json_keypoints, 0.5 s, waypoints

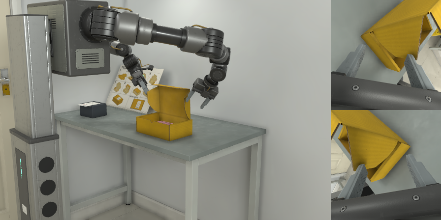R 601 -161 174, -6 64 -77, 78 -46 -43, 70. L 573 169 176, 5 -64 -76, -69 -58 44, 70. Base. Camera -665 -1458 525, 63 75 -21, 77 -64 0
{"right": {"points": [607.4, -237.5, 266.6, 565.9, -140.5, 193.8, 635.6, -181.6, 154.8]}, "left": {"points": [566.7, 246.0, 267.9, 541.9, 142.7, 196.2, 604.0, 194.7, 156.5]}, "base": [0.0, 0.0, 0.000]}

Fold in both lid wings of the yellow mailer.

{"right": {"points": [621.3, -189.0, 287.7, 570.9, -114.7, 196.1, 660.8, -109.7, 195.0]}, "left": {"points": [588.1, 200.6, 289.2, 549.4, 119.0, 198.2, 639.3, 128.4, 196.5]}, "base": [-0.1, 0.0, 0.000]}
